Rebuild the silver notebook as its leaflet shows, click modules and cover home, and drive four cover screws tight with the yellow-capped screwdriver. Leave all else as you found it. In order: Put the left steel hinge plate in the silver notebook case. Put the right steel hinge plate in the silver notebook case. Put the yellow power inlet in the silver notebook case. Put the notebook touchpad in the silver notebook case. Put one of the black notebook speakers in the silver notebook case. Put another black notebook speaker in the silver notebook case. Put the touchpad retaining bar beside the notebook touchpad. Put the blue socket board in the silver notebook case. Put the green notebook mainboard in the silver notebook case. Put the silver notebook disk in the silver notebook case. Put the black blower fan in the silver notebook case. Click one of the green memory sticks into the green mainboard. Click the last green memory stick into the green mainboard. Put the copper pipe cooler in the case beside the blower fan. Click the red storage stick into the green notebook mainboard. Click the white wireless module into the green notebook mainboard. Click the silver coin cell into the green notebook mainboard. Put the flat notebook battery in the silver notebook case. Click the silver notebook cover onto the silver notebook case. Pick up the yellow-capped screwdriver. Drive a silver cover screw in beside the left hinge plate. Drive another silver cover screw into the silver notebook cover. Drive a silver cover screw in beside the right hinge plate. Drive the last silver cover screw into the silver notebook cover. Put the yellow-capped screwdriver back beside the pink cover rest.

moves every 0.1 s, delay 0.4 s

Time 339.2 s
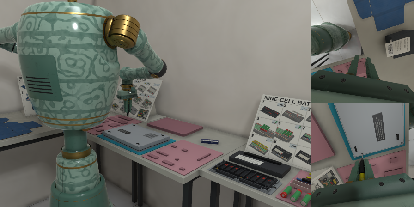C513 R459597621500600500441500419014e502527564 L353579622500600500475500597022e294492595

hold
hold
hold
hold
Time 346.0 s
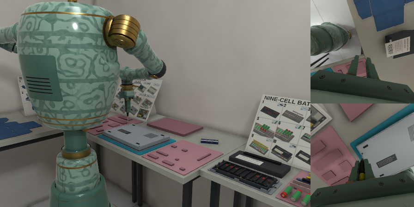C513 R459597621500600500564500423014e502528564 L353579622500600500475500597022e294492595

R500500500500444500500
R500500500500464500500
R500500499500486500500
hold
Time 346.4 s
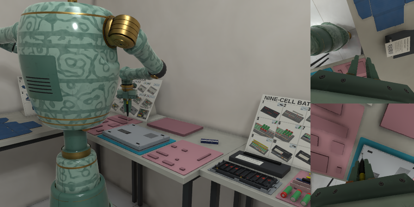C513 R459597621500600501600500502014e502528563 L353579622500600500475500597022e294492595

R500499500500500500500
R500499500
hold
hold
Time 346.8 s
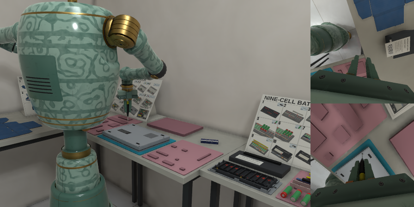C513 R459597621500600501594500533014e502528563 L353579622500600500475500597022e294492595

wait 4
R500499500499499500500
R500497500
R500496500
hold
hold
hold
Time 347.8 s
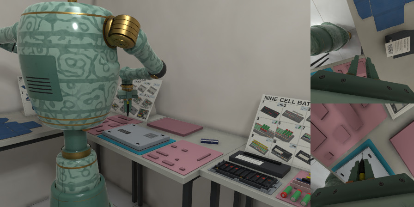C513 R459597621500600500594500534014e502528564 L353579622500600500475500597022e294492595

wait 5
R500501500500488500500
R500502500500475500500
R500502500500470499500
R500500499500472499500
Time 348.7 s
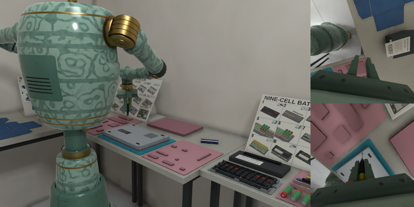C513 R459596621500600500593500536014e502528564 L353579622500600500475500597022e294492595

R500499499500482500500
hold
R500500500
R500500500500500500500
